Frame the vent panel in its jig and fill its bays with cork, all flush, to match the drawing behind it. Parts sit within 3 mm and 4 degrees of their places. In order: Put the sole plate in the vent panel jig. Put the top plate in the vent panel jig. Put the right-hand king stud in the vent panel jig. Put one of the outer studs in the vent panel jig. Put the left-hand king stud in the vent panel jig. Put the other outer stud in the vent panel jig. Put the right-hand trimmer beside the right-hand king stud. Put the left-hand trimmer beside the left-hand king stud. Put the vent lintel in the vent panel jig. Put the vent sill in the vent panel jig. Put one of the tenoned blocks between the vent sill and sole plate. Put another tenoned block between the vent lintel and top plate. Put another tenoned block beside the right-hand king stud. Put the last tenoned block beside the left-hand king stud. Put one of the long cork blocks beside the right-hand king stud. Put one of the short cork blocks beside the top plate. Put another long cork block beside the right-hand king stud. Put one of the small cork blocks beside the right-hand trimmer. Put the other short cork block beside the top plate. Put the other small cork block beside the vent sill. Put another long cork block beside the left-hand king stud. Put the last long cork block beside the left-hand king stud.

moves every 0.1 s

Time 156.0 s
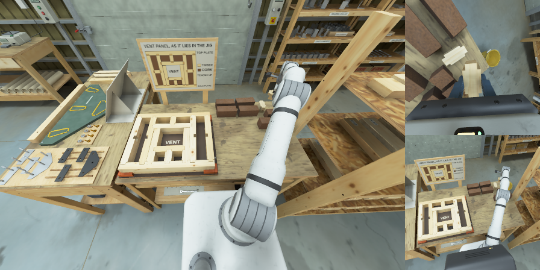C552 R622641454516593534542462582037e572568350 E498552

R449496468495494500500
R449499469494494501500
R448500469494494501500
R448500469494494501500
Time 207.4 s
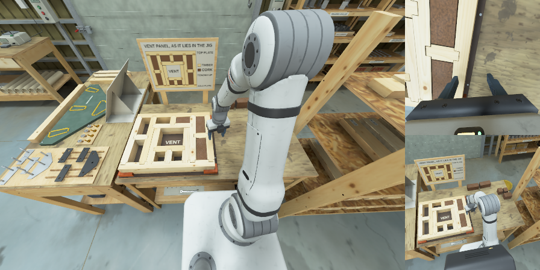C552 R519651368499600500594501534067e528521308 E498552

R549500532501482499500
R549500531501482499500
R549501532500482499500
R550501532500482499500
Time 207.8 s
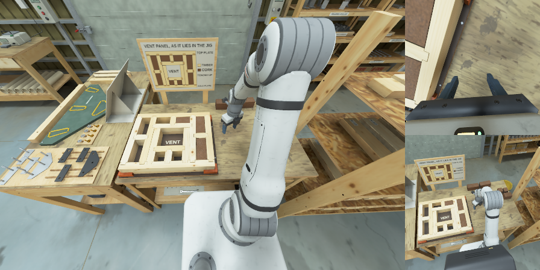C552 R539651381500600500583500556067e536525316 E498552

R549501532500482500500
R549500532501482500500
R549500532501482499500
R549500532501482499500
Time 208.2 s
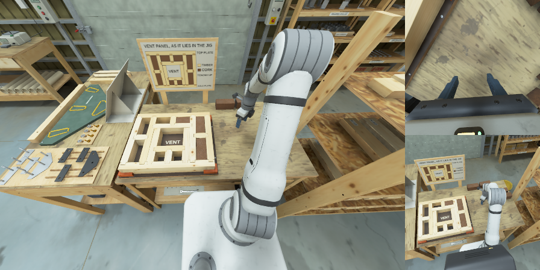C552 R556651393499600501568500573067e545530324 E498552

R549500532500483499500
R549501531500483500500
R549501531500483500500
R549500531501482499500
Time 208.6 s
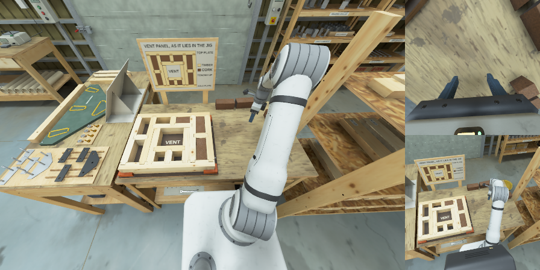C552 R578651407499600500546500589067e555539333 E498552

R549500532501482499500
R548500532501482499500
R548501532500483500500
R549500531500483500500
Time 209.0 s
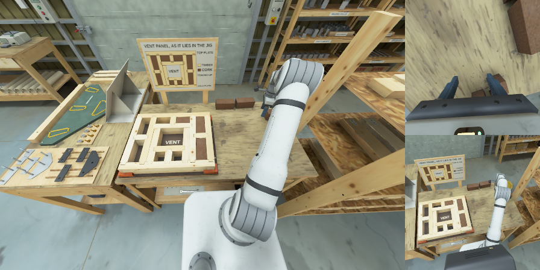C552 R598651421500600500522500598067e565551342 E498552

R549501531501483500500
R547503531501483499500
R541509527501485499500
R532514521501488499500
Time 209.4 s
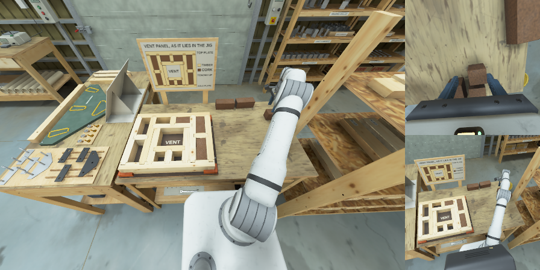C552 R616653432500600500499500600067e575571350 E498552

R519515513501493500500
R509512506
R502507502
R501503500500500499500
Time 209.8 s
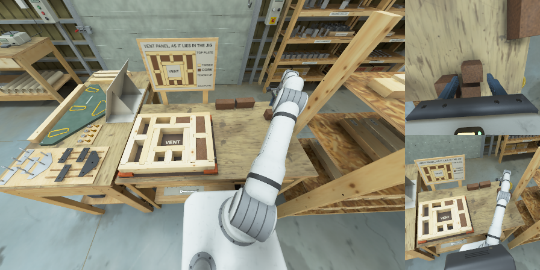C552 R619657435500600501495499600067e578581353 E498552

hold
hold
hold
R499507500
R499515500
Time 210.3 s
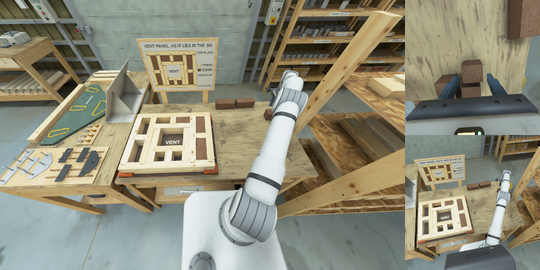C552 R619658435501600501495499600067e578581353 E498552

R500520500
R500518500
R500511500
hold
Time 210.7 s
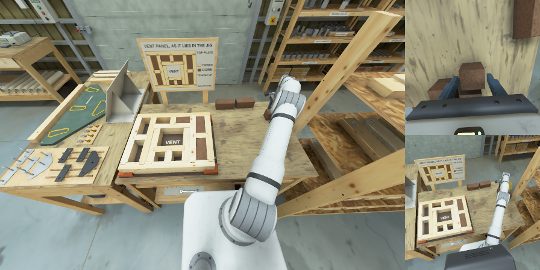C552 R619665435500600500495500600067e578584354 E498552

hold
R500499499500500500478
hold
hold
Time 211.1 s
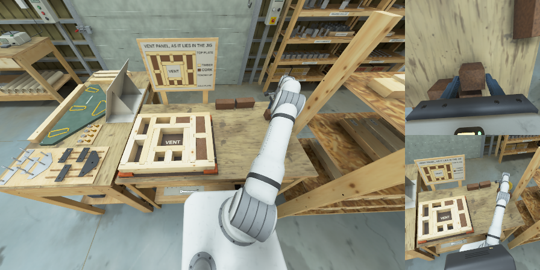C552 R619665435500600500495500600057e578584354 E498552

hold
hold
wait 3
R500492500
R500482500
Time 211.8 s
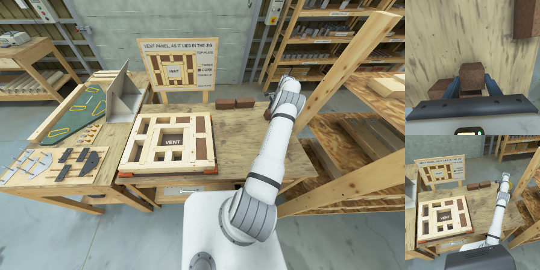C552 R619665435500600500495500600056e578583354 E498552

R500465500
R499453499
R493446496
R484450491
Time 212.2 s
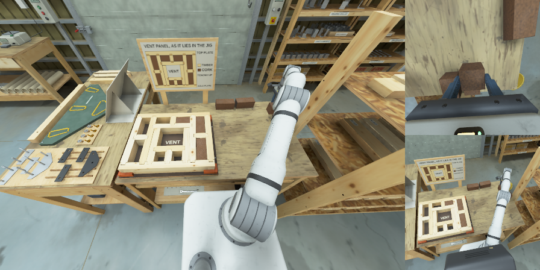C552 R618648434501600501495499600056e577575351 E498552

R469463482
R457479474
R450491470
R449496469
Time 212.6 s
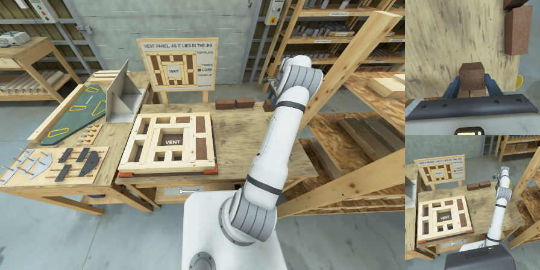C552 R606638426501600501495499600056e567554343 E498552

R449499470
R449500470
R449499469
R449499469
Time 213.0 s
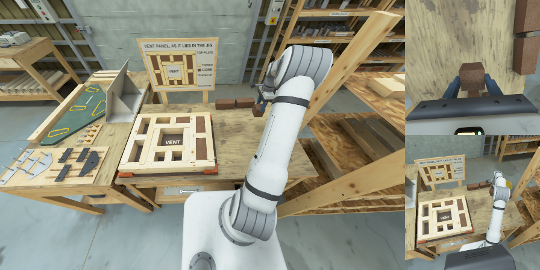C552 R583638412501600501495499600056e556539332 E498552

R449499470
R449500470
R449499470
R449499470
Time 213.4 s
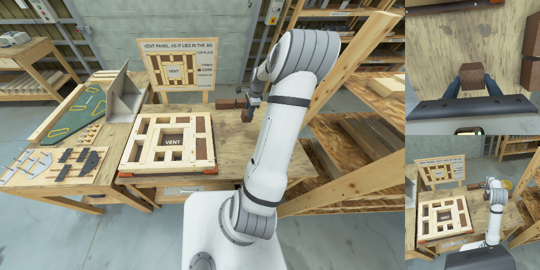C552 R562638400501600501495499600056e546529323 E498552

R449499470
R449500469
R449499470
R449499470
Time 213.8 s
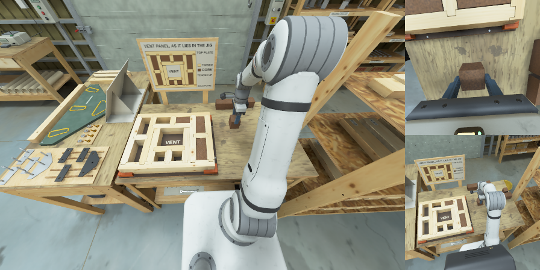C552 R541638387501600501495499600056e537523313 E498552

R449499470
R449500470
R449499470
R449499470
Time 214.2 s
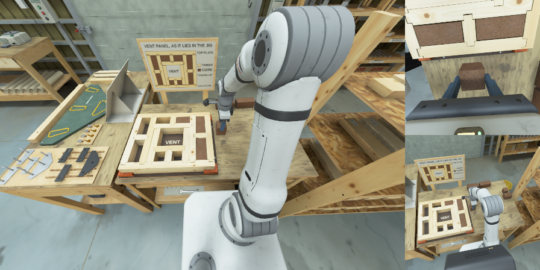C552 R523638377501600501495499600056e530519304 E498552

R449499470
R449500470
R448500470
R448500470
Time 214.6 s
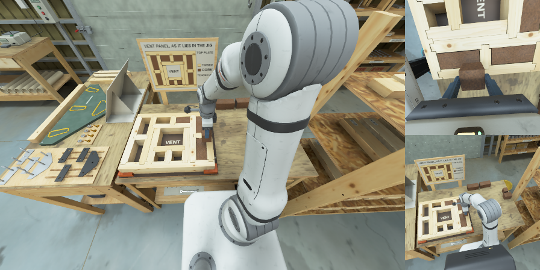C552 R500638362501600501495499600056e524517297 E498552

R449499470
R449499471
R449500471
R449501471
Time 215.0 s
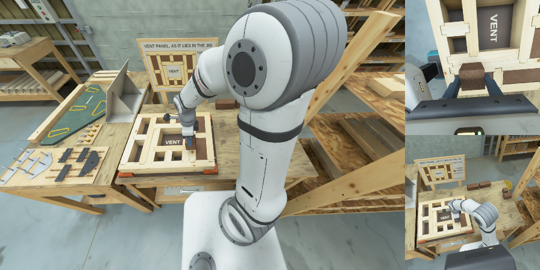C552 R480637350500600501495499600056e518517293 E498552

R455505474
R463508479
R475511487
R487510494
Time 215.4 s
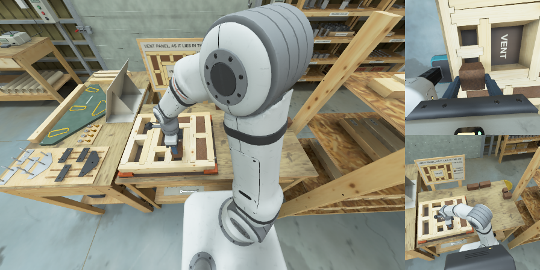C552 R465640341500600501495499600056e512518292 E498552

R496507498500499501500
hold
hold
hold
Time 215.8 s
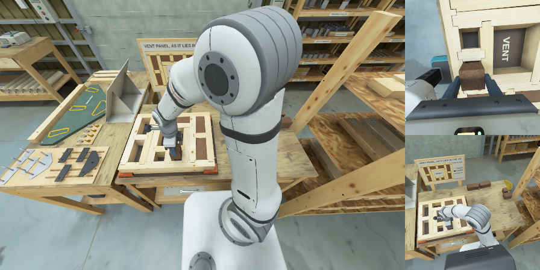C552 R463642340499600501494499600056e511519293 E498552

hold
R500504501
R499508501500501500500
R499510500
R500509500
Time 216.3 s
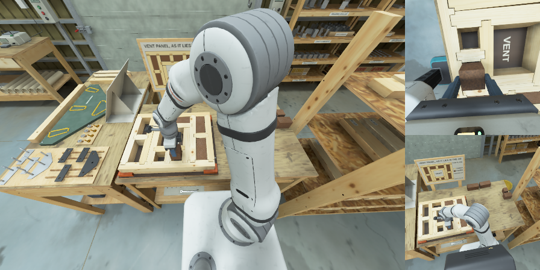C552 R463645340499600501495499600056e509520294 E498552

R500508500
R500507500
hold
hold
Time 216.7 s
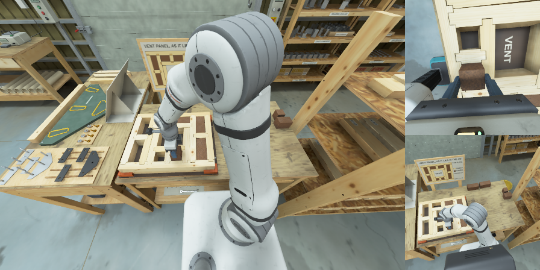C552 R463648340499600501495499600056e508520296 E498552

R501500500
hold
R500500500
hold
hold
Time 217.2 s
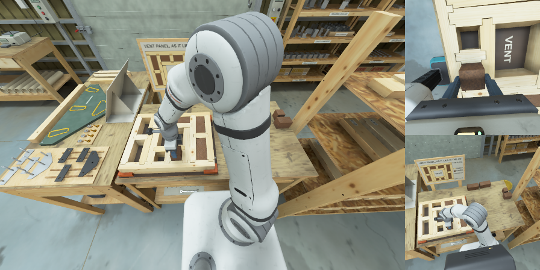C552 R463648341499600501495499600056e508520296 E498552

R500507500
R500515500
R500521499500500499500
R500520500
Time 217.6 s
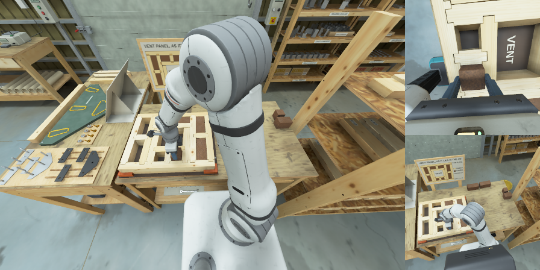C552 R463653340500600501495499600056e505522299 E498552

R500516500
R501512500500500500511
R500507500
hold
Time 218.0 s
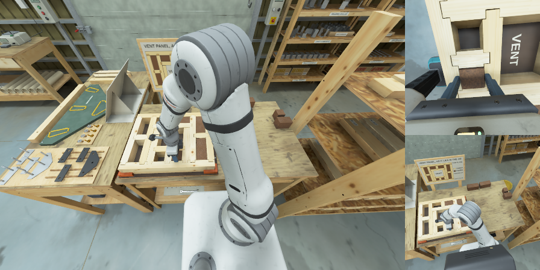C552 R463658340500600501495499600063e502524302 E498552

hold
hold
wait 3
R502493500
R507485502500503500500
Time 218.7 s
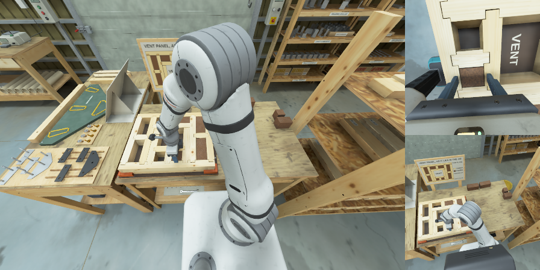C552 R464656340500600501495499600067e502524301 E498552

R521481509500511500500
R537483516500519500500
R549490520500525500500
R553495521500528500500
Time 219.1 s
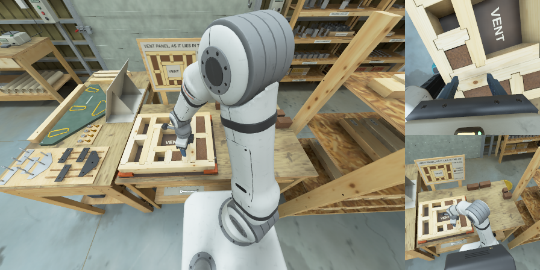C552 R479651347500600500523500597067e512520299 E498552

R554499522500529500500
R555500523500528500500
R555500523500528499500
R555500523500529499500
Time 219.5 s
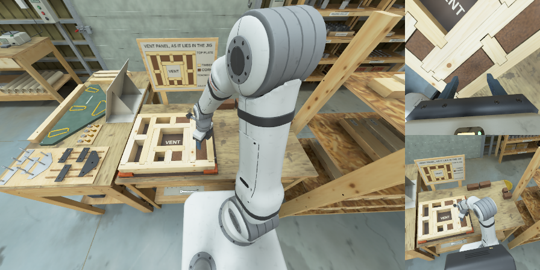C552 R498651355499600500555500584067e521520302 E498552

R555500523501529499500
R556501524501529499500
R556500523500528499500
R555500523500529499500
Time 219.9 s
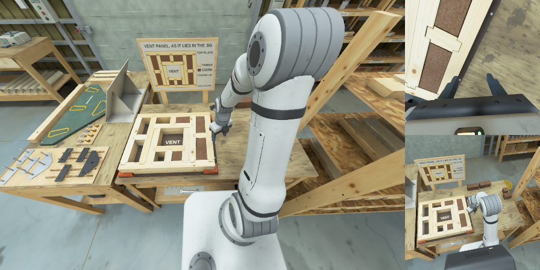C552 R523651366500600500586500551067e529520307 E498552

R555501523500529499500
R555501524500529499500
R555500524500528500500
R555500524501529499500
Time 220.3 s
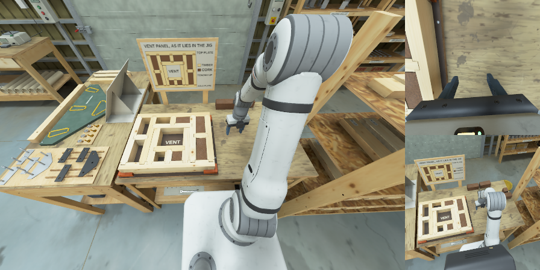C552 R543651374499600500598501518067e538523313 E498552

R556500523501529499500
R555501523500529499500
R555501523500528500500
R555501524500528499500
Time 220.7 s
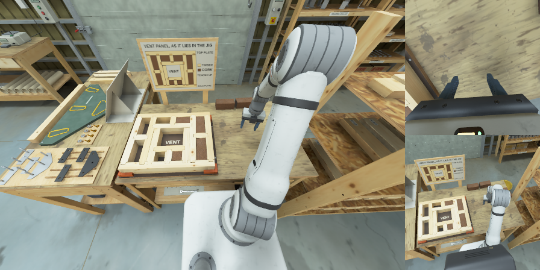C552 R565651384499600500598501478067e548528319 E498552

R555500523500528499500
R555500523500529499500
R555500523501529500500
R555500523501528499500
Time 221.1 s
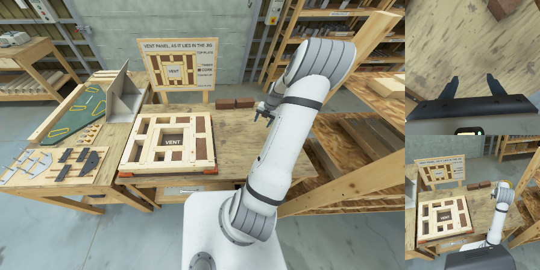C552 R590651395499600501578501437067e559535326 E498552

R555500523500528499500
R555501523500528499500
R555501523500528500500
R555501522501528500500
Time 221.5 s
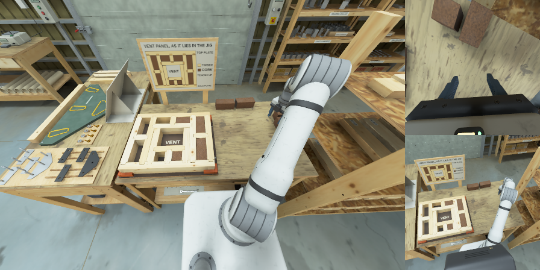C552 R612651404500600500548500412067e571545333 E498552

R555501523501529500500
R553503522500528499500
R547508519500524499500
R537513515500519499500
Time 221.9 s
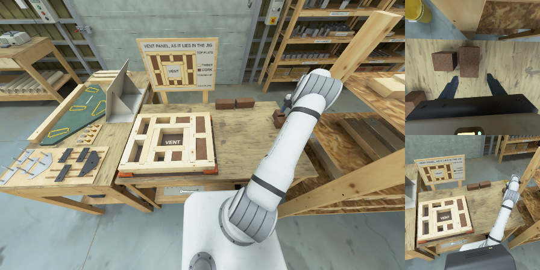C552 R632653412500600500513500401067e582561339 E498552

R522515509501512500500
R510514505
R503508502
R501502500500500499500
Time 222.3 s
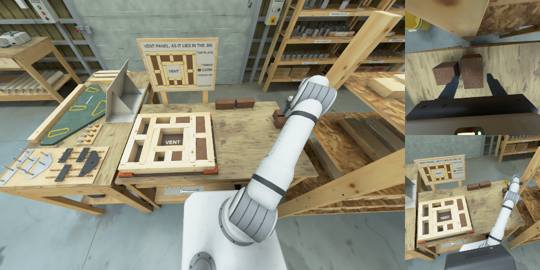C552 R637658415500600501505501400067e587569342 E498552

R500500500
hold
hold
R500508499
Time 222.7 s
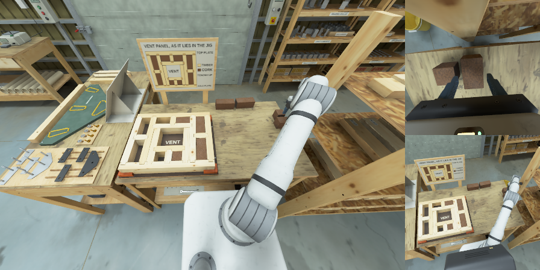C552 R637658415500600501505501400067e586569342 E498552

R499515499
R499520499
R500517500
R500511500
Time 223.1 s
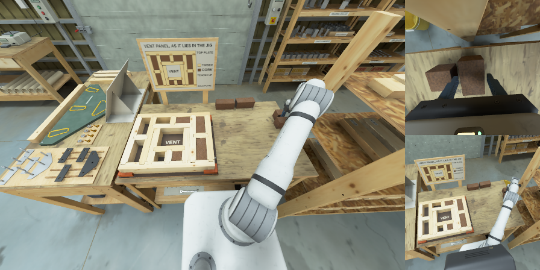C552 R636665414500600500505500400067e587571343 E498552

hold
hold
R500499500500500500478
hold
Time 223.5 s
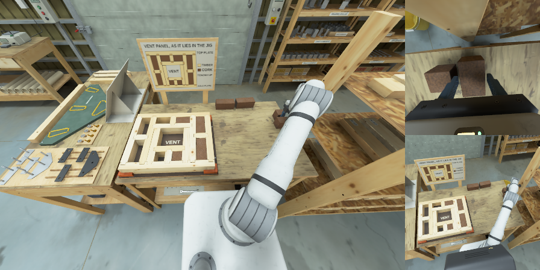C552 R636665415500600501505501400066e587572344 E498552

hold
hold
hold
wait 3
R500493500
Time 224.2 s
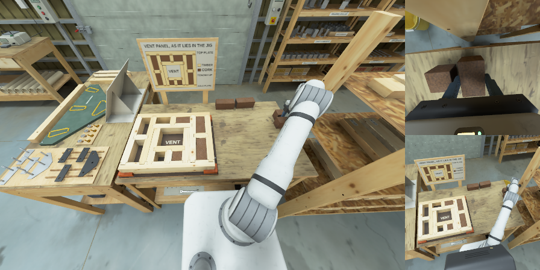C552 R636665415500600501505501400056e587572344 E498552

R500483500
R500466500
R499453499
R492446500
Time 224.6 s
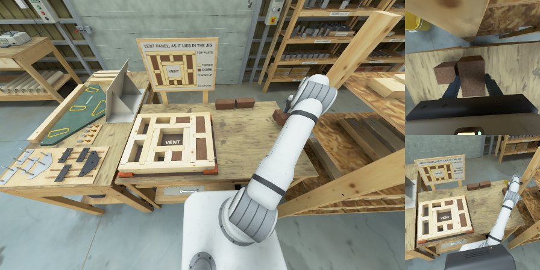C552 R636654414500600501505501400056e586567341 E498552

R482449499
R465463499
R452478498
R443491499
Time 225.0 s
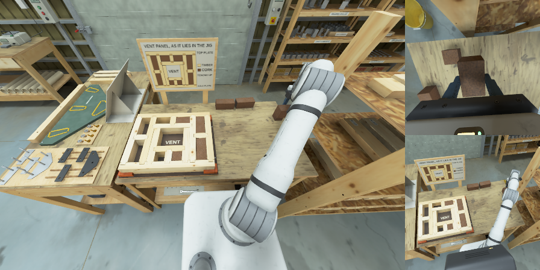C552 R624638414501600501505501400056e577554338 E498552

R441497498
R441500498
R441499498
R441499498
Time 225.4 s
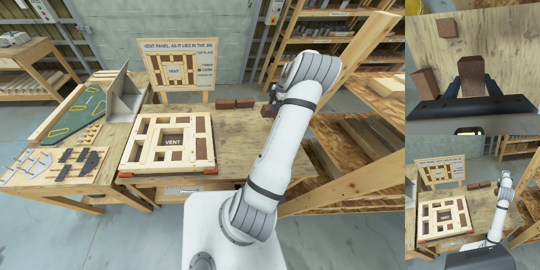C552 R600638413501600501505501400056e565544335 E498552

R441499498
R442499498
R441499498
R441499498
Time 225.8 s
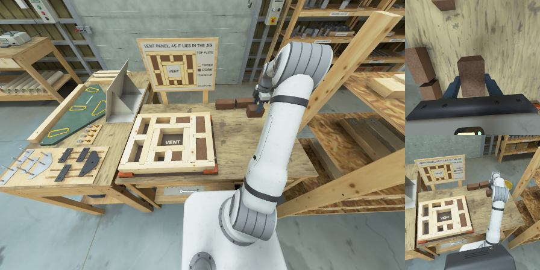C552 R576638412501600501505501400056e553537332 E498552

R441499498
R442500498
R442499498
R441499498
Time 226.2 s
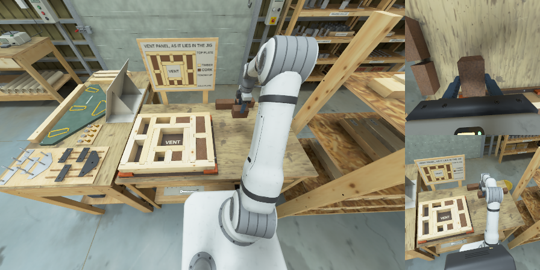C552 R552637411500600501505501400056e542534330 E498552

R441499498
R441500498
R442500498
R442500498
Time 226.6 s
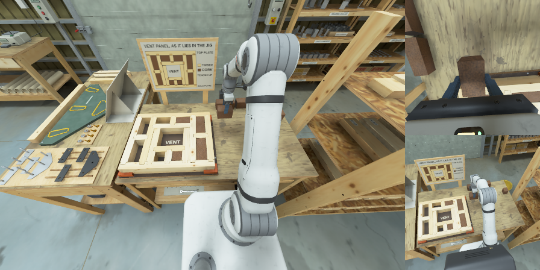C552 R528637410500600501505501400056e532533329 E498552

R441499498
R441499498
R441499498
R442500498
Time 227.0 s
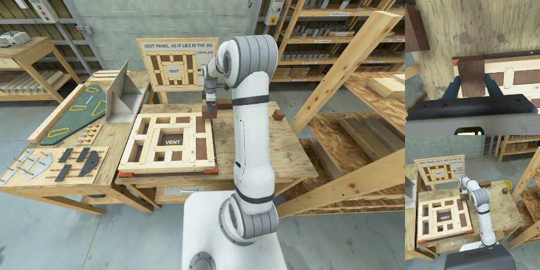C552 R504637409500600501505501400056e522534329 E498552

R442500498
R441500499
R441499499
R441500498
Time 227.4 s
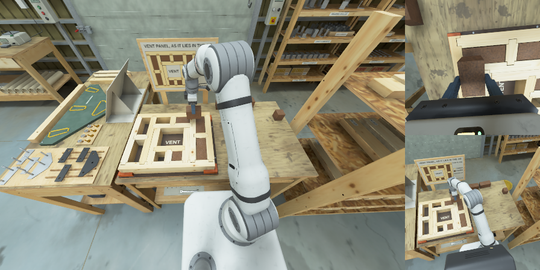C552 R481637408500600501505501400056e511538330 E498552

R442500498
R442500498
R441500498
R441500498
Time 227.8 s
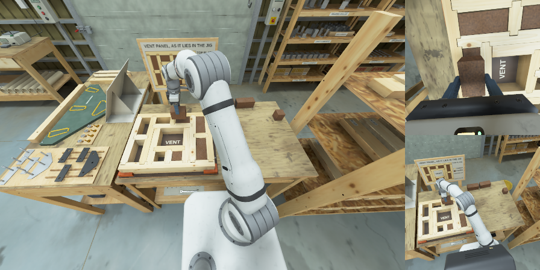C552 R457637407500600500505500400056e499544332 E498552

R443501498
R450504498
R458508498
R473510499
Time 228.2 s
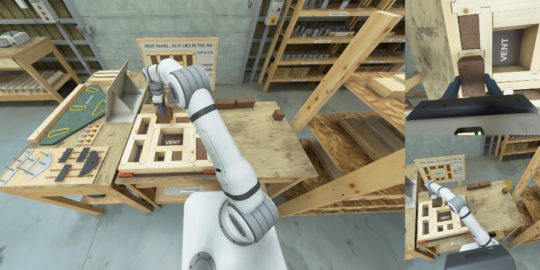C552 R436639406500600500505500400056e488553334 E498552

R486510500
R496506500
hold
hold
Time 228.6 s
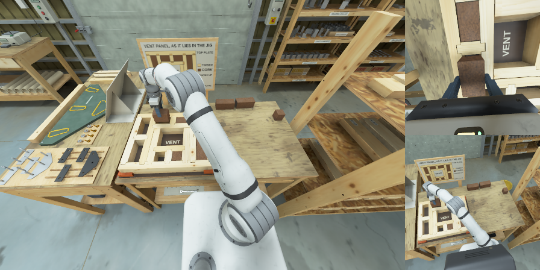C552 R432642406500600501505501400056e486556335 E498552

hold
hold
R500504500
R500508500
R500510500
